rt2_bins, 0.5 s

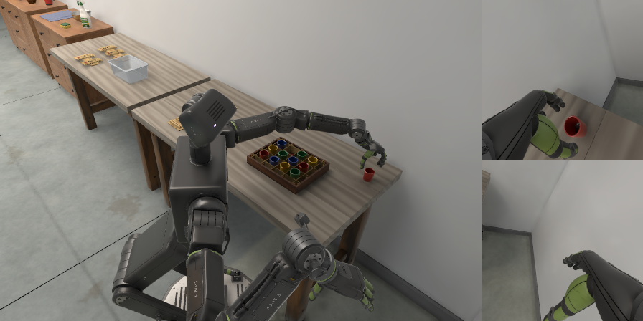R 350 -431 292, 0 0 -100, 100 0 0, 96, tips 15 -12 123, 21 106 124, 4 106 125, -13 107 122, -28 104 102. L 734 285 86, 0 0 -100, -98 -18 0, 71, tips 15 -4 124, 24 -90 126, 6 -89 125, -10 -40 66, -22 -39 60. Base. Camera 111 -837 1012, 3 79 -62, 100 -5 0

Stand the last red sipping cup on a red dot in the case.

0 128 128 128 128 128 128 0 128 128 128 128 128 128 128 128 128 128 128 128 128 128 128 129 128 104 127 129 128 163 128 118 128 128 139 128 128 137 128 128 128 128 128 128 128 128 128 128
